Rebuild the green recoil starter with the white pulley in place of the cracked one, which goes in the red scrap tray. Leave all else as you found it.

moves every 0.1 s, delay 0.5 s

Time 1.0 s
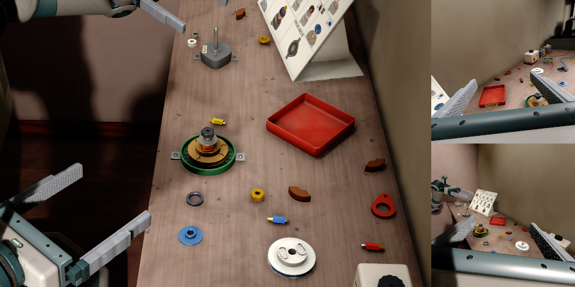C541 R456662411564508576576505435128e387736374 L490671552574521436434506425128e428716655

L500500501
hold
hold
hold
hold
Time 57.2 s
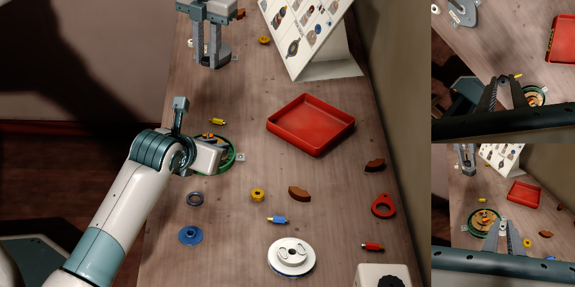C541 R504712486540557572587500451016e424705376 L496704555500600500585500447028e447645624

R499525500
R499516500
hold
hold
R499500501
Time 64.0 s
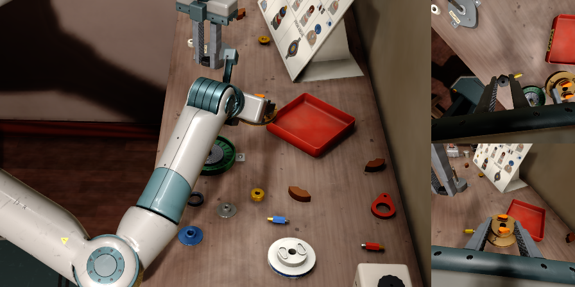C541 R529709525543558569584501446053e458706417 L496704555500600500585500447028e447645624

R518525504500517499500
R507517501500510499500
hold
hold
R499499500500501500500
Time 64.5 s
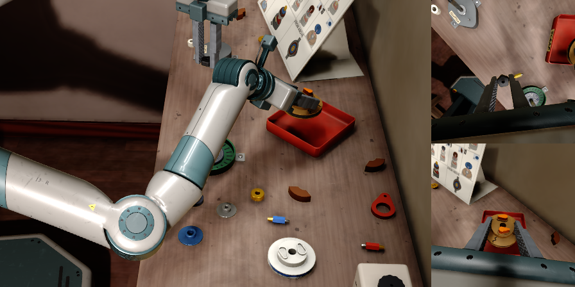C541 R552713533563558552563500423053e464706434 L496704555500600500585500447028e447645624

hold
hold
hold
hold
hold
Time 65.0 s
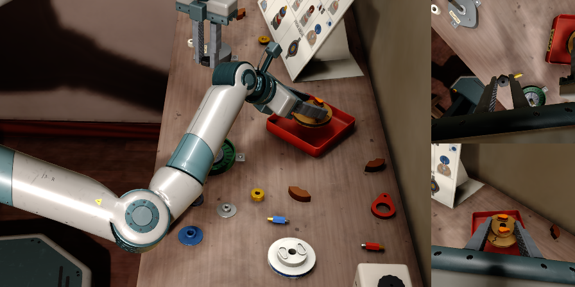C541 R557720534571558541551500414053e464710440 L496704555500600500585500447028e447645624

R499499499
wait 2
R498504498
R498509498
R498517498
R499521499
R499520499
R499515500
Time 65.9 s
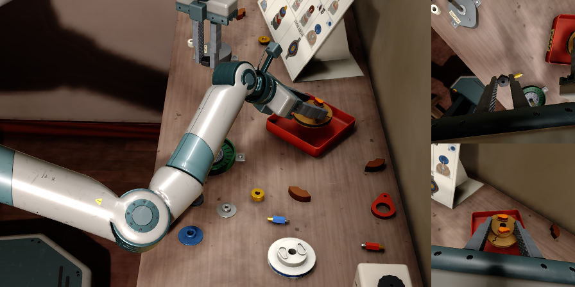C541 R557720534571558541550500414053e464710441 L496704555500600500585500447028e447645624

R499510500
R499508500
R499505500
hold
hold
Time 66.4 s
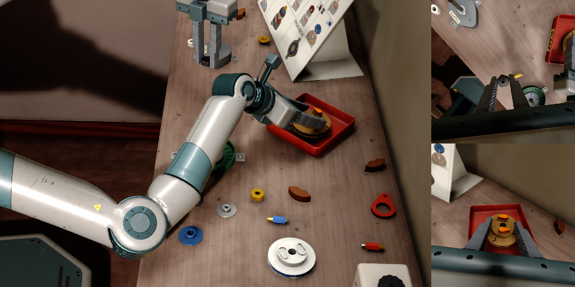C541 R557727534571558541550500414053e463714440 L496704555500600500585500447028e447645624

R499500499500500500514
R499499499
hold
R499498499
hold
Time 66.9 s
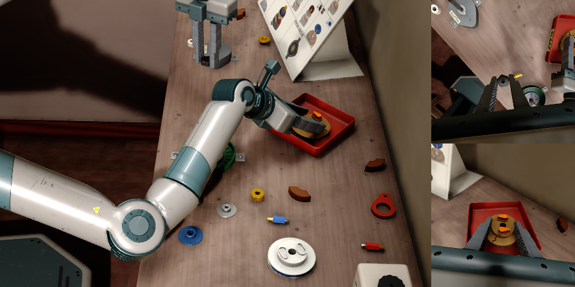C541 R557730534571558541550500414053e462716440 L496704555500600500585500447028e447645624

hold
R498492500500498499500
R499485501500496499500
R501477503500493499500
R504473505500491500472
R507477507500491500500
R509483508500493500500
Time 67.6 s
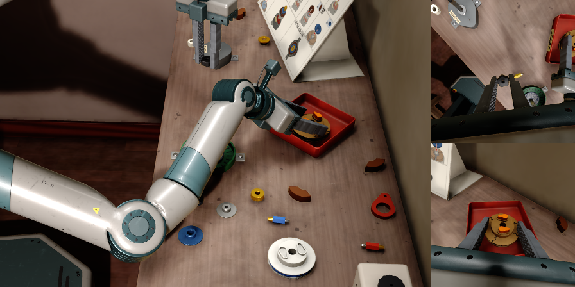C541 R557730533571558541550500414067e462716439 L496704555500600500585500447028e447645624

R507492507
R504495504
hold
hold
hold
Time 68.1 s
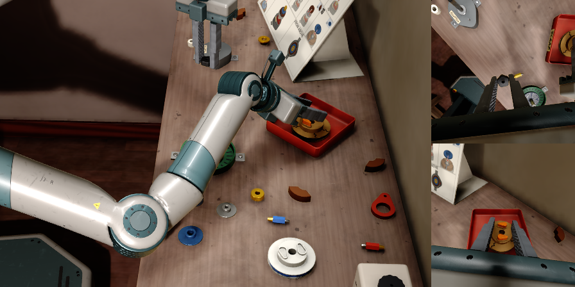C541 R558722535567557547558500418039e464710439 L496704555500600500585500447028e447645624

R499505500
R498510500500499500500
R498515500
R499514500
R499510500
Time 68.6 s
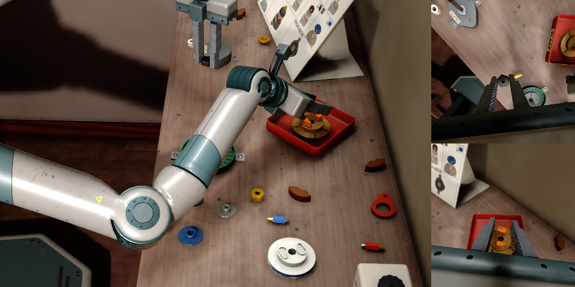C541 R560720536565557550561500420039e465708440 L496704555500600500585500447028e447645624

hold
hold
R499499500500500500460
hold
hold
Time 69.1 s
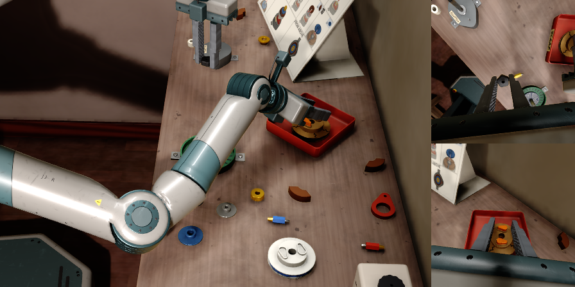C541 R560725537565557550561500421039e464711440 L496704555500600500585500447028e447645624

hold
hold
hold
R498494500
R498488499500501500500
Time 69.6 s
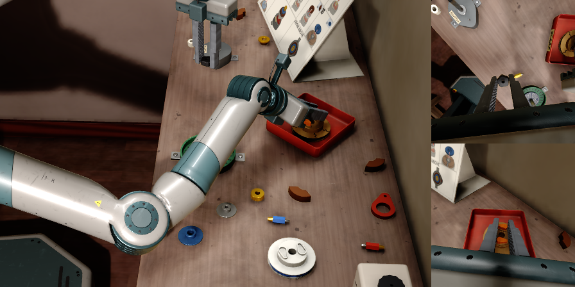C541 R560726537565557550561500421021e464711440 L496704555500600500585500447028e447645624

R498479496500502500500
R497473490500504500500
R493475474500507500500
R487483457500509500500e494495468
R483492442500510500500
R481497435500510500500
R480500433500509501500
R480501432500510500500
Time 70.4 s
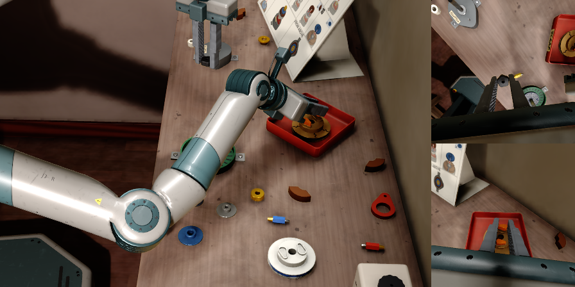C541 R560721536566557549560500420021e465709440 L496704555500600500585500447028e447645624

R480502432500510500500
R479502431500510500500
R479501431500510500500
R479501431500510500500
R479501432500510500500
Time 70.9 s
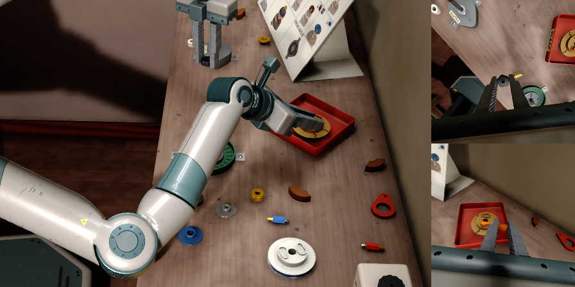C541 R553717512572557539548500412021e458709419 L496704555500600500585500447028e447645624

R479501432499510500500e467494455
R480501432499510501500
R479502433499509501500
R481502435499507505500
R482501437498506510500
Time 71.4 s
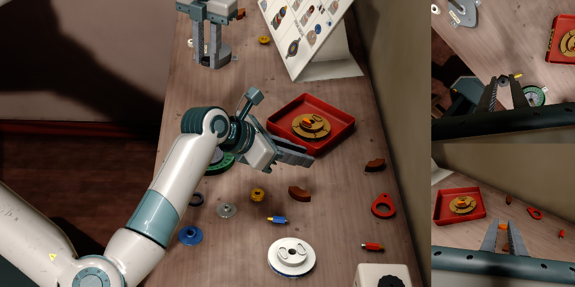C541 R546718487577557530536500407021e448711403 L496704555500600500585500447028e447645624

R484501442497503515500
R486502448496502517500
R488506461496500517500
R491510474496500515500
R494509486497500511500
